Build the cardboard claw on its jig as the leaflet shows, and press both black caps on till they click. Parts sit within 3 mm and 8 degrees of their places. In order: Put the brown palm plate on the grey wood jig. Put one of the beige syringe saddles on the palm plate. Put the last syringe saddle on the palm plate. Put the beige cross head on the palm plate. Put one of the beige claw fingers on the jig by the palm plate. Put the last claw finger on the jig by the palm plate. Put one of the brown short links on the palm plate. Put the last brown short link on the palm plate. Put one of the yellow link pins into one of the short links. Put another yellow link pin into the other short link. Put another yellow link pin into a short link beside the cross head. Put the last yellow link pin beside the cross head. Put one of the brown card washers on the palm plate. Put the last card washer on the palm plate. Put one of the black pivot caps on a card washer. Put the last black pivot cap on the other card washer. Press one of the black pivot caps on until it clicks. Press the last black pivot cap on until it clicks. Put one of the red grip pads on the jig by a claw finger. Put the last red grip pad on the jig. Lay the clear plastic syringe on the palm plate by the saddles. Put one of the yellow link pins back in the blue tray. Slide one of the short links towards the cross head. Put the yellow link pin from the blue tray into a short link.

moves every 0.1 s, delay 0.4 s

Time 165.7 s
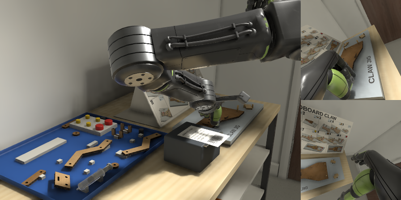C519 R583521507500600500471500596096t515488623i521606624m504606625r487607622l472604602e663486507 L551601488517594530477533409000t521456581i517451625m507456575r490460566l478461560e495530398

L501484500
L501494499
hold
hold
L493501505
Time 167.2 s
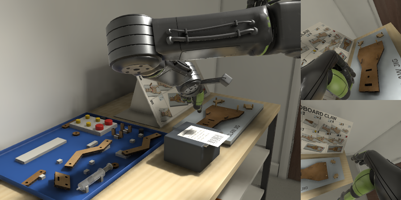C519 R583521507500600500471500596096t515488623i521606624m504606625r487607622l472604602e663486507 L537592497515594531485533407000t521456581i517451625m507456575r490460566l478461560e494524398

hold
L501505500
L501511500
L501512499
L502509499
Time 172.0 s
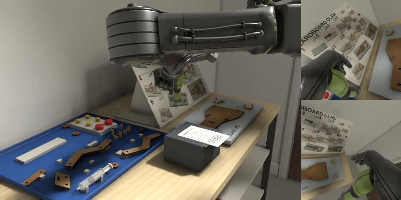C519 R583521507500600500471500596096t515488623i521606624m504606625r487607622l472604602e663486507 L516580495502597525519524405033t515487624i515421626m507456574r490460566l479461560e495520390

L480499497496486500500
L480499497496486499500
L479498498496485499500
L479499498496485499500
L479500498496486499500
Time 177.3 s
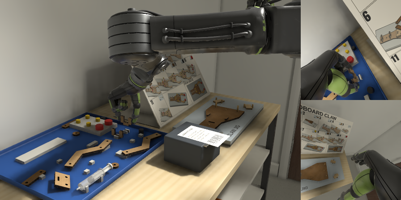C519 R583522507500600500471500596096t515488623i521606624m504606625r487607622l472604602e663486507 L482596492501600500585500448022t515479624i515429625m507455563r490459556l478459551e494523406

L552497500498500503500e501500525
L551499500494501507500e503504537
L549501500492502510500e506506546
L547501501491502511500e511506553
L545500501490502512500e516505557
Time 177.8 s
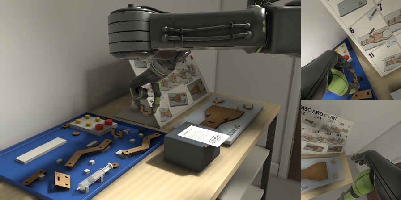C519 R584521507500600500471500596096t515488623i521606624m504606625r487607622l472604602e663486507 L500588491499600500585501448022t515479624i515429625m507454562r490457556l478458551e493521407

L545500500490501512500e522505559
L545502500491501512500e529503560
L544504500492502511500e536497559
L537508500494501508500e534495548
L525514499497500504500e527498532
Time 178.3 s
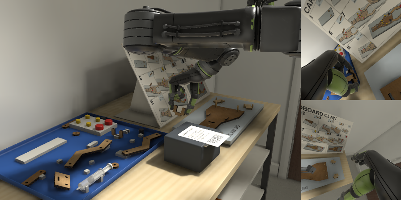C519 R583522507500600500471500596096t515488623i521606624m504606625r487607622l472604602e663486507 L525588491479597485583510445022t515479624i515429625m507454562r490457556l478458551e499524433

L514516498498500501500e517501518
L506514499e509501509
L501510499e504500504
hold
hold
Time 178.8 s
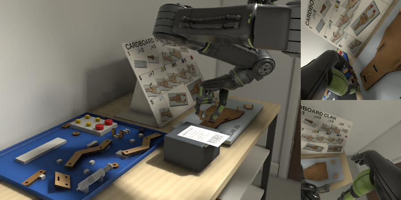C519 R584521508500600500471500596096t515488623i521606624m504606625r487607622l472604602e663486507 L543593491464590476580517442022t515479624i515429625m507454562r490457556l478458551e516523460

hold
L503499500501501502500
L505500501e509498508
L505501502e510494509
L504501503500500501500e507494507
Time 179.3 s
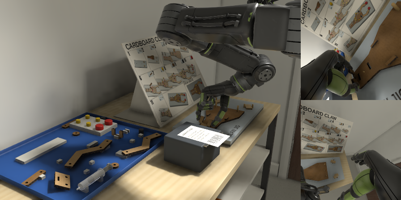C519 R583521507500600500471500596096t515488623i521606624m504606625r487607622l472604602e663486507 L543597491464590476580516442022t515479624i515429625m507454562r490457556l478458551e518524463

L503500502e504497504
L503500501501500499500
L501499498506500496500
L500498495512500493500
L499497494515500491500
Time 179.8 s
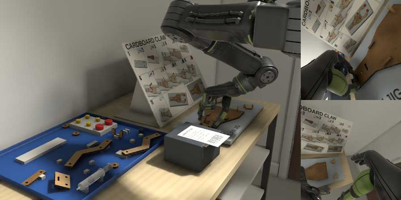C519 R584521507500600500471500596096t515488623i521606624m504606625r487607622l472604602e663486507 L545598492462589477579518441022t515479624i515429625m507454562r490457556l478458551e522522466

L499498493515500490500
L498499494513500488500
L497499496509500486500
L496500498503499485500
L496500500498499486500
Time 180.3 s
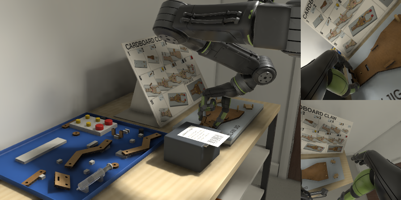C519 R584521507500600500471500596096t515488623i521606624m504606625r487607622l472604602e663486507 L545598491473596494581520445022t515479624i515429625m507454562r490457556l478458551e516522461

L498499500497500491500
hold
hold
L501500500
L501501500
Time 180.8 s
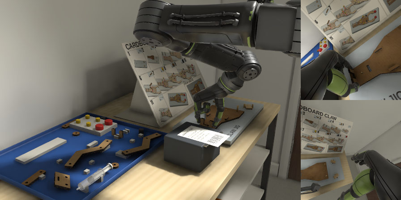C519 R583521507500600500471500596096t515488623i521606624m504606625r487607622l472604602e663486507 L543598491498600502585503447022t515479624i515429625m507454562r490457556l478458551e505521446

hold
hold
hold
Lt500495499i501506499
Lt500499500i500500501
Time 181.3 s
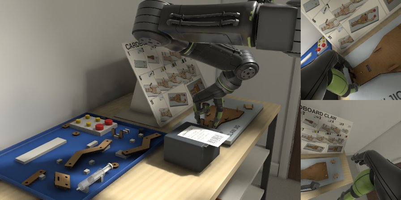C519 R584521507500600500471500596096t515488623i521606624m504606625r487607622l472604602e663486507 L543599491499600501584501446022t515479624i515429625m507454562r490457556l478458551e504521445

Lt500502500i500498500
Lt500504500i500496500
Lt500506500i500494499m500501503r500501502l500501501
Lm500502507r500503503l501503503
Lm500502507r500502506l500501504
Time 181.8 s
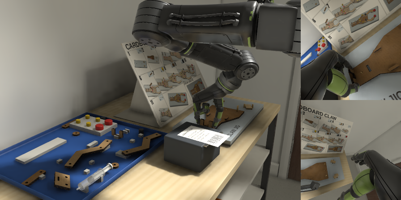C519 R583521507500600500471500596096t515488623i521606624m504606625r487607622l472604602e663486507 L543599491499600501584501446024t515480624i514427626m507454562r490457556l478458551e504521445

Lt500501500m500501507r500501504l500501503
L501498499m500500505l501501505
L501496499r500500502
L501492500r500500502l501500504
L501488500r500500502l500500502
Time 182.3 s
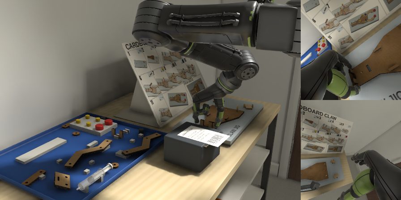C519 R583521507500600500471500596096t515488623i521606624m504606625r487607622l472604602e663486507 L543599491499600501584501446032t515486624i514421625m507457569r490460560l478460554e504521445

L498485500m500500501r500500502
L494482501r500500502
L484484503r500500502
L469490506
L457494509
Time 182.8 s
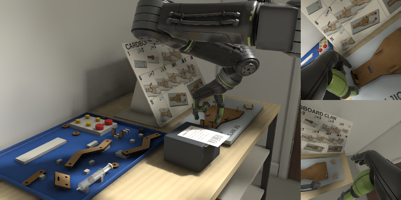C519 R583521507500600500471500596096t515488623i521606624m504606625r487607622l472604602e663486507 L543595491499600501584501446032t515486624i514421625m507457574r490460564l479461559e504519444

L451497509e489495467
L449498507e491497468
L449498503e492500467
L449498497501499501500e493500466
L449498490e495502465
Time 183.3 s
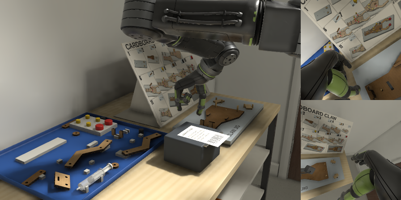C519 R583521507500600500471500596096t515488623i521606624m504606625r487607622l472604602e663486507 L527590494499600500584501446032t515486624i514421625m507457574r490460566l479461559e498516432

L451498483e497503464
L452499478
L455500477
L460503478500499501500
L470509483
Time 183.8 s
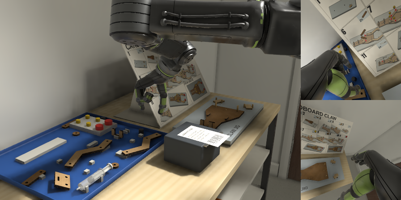C519 R583521507500600500471500596096t515488623i521606624m504606625r487607622l472604602e663486507 L498590493500600500585501447032t515486624i514421625m507457574r490460566l479461559e494515414

L484517490
L494517495500500500500
hold
L501500499
hold
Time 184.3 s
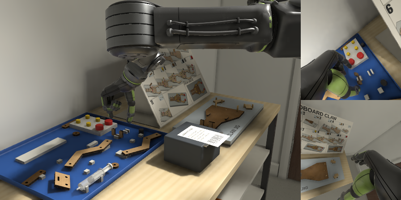C519 R583521507500600500471500596096t515488623i521606624m504606625r487607622l472604602e663486507 L477593482499600500585501448032t515486624i514421625m507457574r490460566l479461559e494518397

hold
L501506500
L501514500500499500500
L502513500
L502508499
L501505499
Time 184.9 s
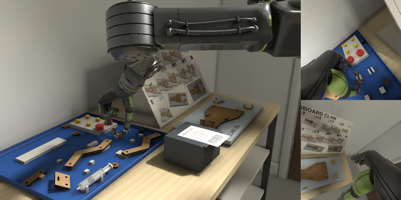C519 R584521507500600500471500596096t515488623i521606624m504606625r487607622l472604602e664486507 L476597482500600500585500448032t515486624i514421625m507457574r490460566l479461559e494519398

L501503499
hold
hold
hold
Lt500495500i500505500
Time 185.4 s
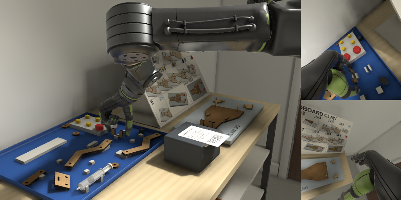C519 R583521507500600500471500596096t515488623i521606624m504606625r487607622l472604602e663486507 L476603482500600500586500448032t515486624i514421625m507457574r490460566l479461559e494519401

hold
Lt500495500i500505500
Lt500496500i501504500
Lt500496500i500504500
L501499499t500496500i500504500
Lt500497499i500502500
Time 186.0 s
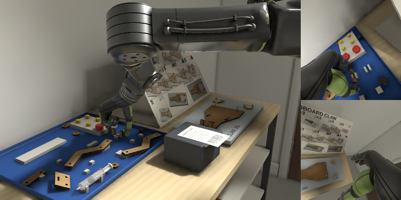C519 R583521507500600500471500596096t515488623i521606624m504606625r487607622l472604602e663486507 L476604482500600500586501448026t515482625i514425625m507457574r490460566l479461559e494520401

Lt500493499i501507499m500500497r500500498l500499498
Lt501491498i502510498r500500497l501500497
Lm500500497l501499497
L501497499t501490498i501510498m500500497r500500497l501499497
L501495500m500500497r500500497
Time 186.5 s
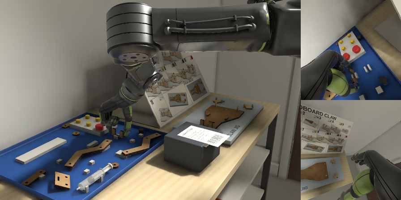C519 R583521507500600500471500596096t515488623i521606624m504606625r487607622l472604602e663486507 L476604482500600500586501448022t515479624i515427625m507457574r490460566l479461559e494520401

L501493500m500500497l500500498
L501491499m500500497r500500497l500500498
L501489499
L501488500m500500497r500499497l500499498
L501490500
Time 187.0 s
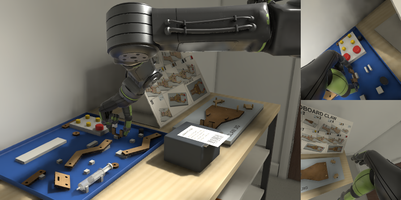C519 R583521507500600500471500596096t515488623i521606624m504606625r487607622l472604602e663486507 L476603482500600500586500448021t515479624i515428625m507457569r490460561l479460555e494519401

hold
Lm500499498r499499499l500499499
hold
hold
L502487500m500499499r500499499l500500499
